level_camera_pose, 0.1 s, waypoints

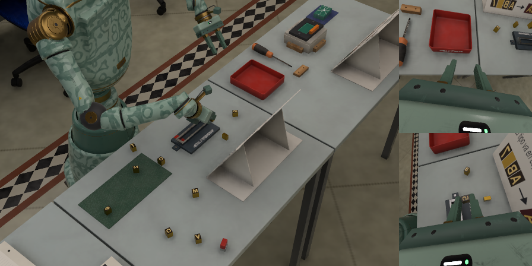R 24 1382 1422, 45 72 52, 76 -1 -65, 20. L 66 1363 1787, 45 70 -55, -77 0 -63, 42. Base. Camera 1474, -1 72 69, 100 1 0
R506845606545572552576499435020 L516841697545570445423500437042 B500500500

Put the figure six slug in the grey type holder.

R499841591554572544564498423000 L516841697545570444423499436042
